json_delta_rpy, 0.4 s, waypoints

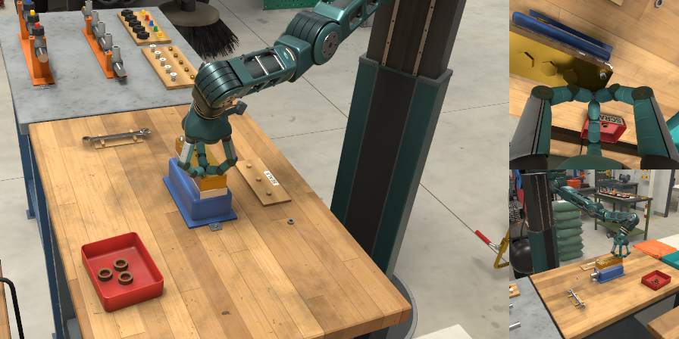R 606 -129 122, 0 1 -100, 64 77 1, 8, tips 0 -13 136, 10 6 136, -11 6 136. Base. Camera 1417 469 807, -72 -43 -55, -56 82 9

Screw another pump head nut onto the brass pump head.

{"arm": {"position": {"x": 1.5, "y": -0.7, "z": -2.1}, "rotation": {"roll": 0.3, "pitch": -0.1, "yaw": 21.7}, "grip": 0.10, "thumb": {"thumb_x": 0.0, "thumb_y": -3.7, "thumb_z": -0.2}, "index": {"index_x": 2.8, "index_y": 1.4, "index_z": -0.1}, "middle": {"middle_x": -2.4, "middle_y": 1.5, "middle_z": 0.0}}}
